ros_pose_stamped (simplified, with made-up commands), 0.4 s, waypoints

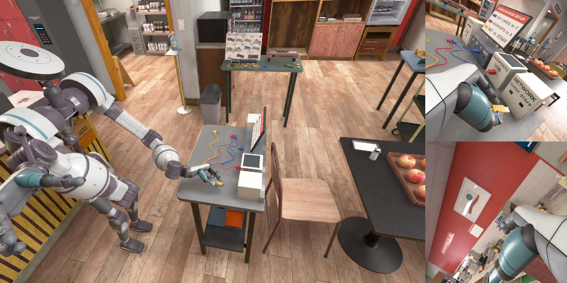R 606 -569 671, 99 -12 3, -13 -99 5, 119, tips 21 -14 152, 30 130 154, 6 130 155. L 807 7 80, 78 -29 -55, -33 -94 4, 4, tips 23 -41 153, 24 -76 154, 9 -56 79. Base. Camera 993 -723 1023, -20 74 -65, 98 21 -6
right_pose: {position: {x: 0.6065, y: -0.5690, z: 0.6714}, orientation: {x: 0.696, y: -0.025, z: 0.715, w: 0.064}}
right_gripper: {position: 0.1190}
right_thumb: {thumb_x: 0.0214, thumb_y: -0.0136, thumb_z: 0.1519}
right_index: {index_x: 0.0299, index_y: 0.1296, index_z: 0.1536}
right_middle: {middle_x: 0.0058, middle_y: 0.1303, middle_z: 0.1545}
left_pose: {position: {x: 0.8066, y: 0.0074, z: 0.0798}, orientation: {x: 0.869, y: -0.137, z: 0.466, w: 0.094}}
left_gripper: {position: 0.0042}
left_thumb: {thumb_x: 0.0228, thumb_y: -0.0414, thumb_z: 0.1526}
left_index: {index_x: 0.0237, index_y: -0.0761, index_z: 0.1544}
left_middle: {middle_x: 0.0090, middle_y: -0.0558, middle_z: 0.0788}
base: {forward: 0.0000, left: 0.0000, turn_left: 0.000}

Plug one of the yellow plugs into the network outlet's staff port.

right_pose: {position: {x: 0.6068, y: -0.5687, z: 0.6714}, orientation: {x: 0.696, y: -0.025, z: 0.715, w: 0.063}}
right_thumb: {thumb_x: 0.0212, thumb_y: -0.0135, thumb_z: 0.1519}
right_index: {index_x: 0.0300, index_y: 0.1295, index_z: 0.1536}
right_middle: {middle_x: 0.0057, middle_y: 0.1302, middle_z: 0.1545}
left_pose: {position: {x: 0.8372, y: -0.0027, z: 0.0808}, orientation: {x: 0.880, y: -0.009, z: 0.475, w: 0.023}}
left_gripper: {position: 0.0000}
left_thumb: {thumb_x: 0.0244, thumb_y: -0.0533, thumb_z: 0.1493}
left_index: {index_x: 0.0257, index_y: -0.0636, index_z: 0.1508}
left_middle: {middle_x: 0.0090, middle_y: -0.0559, middle_z: 0.0786}
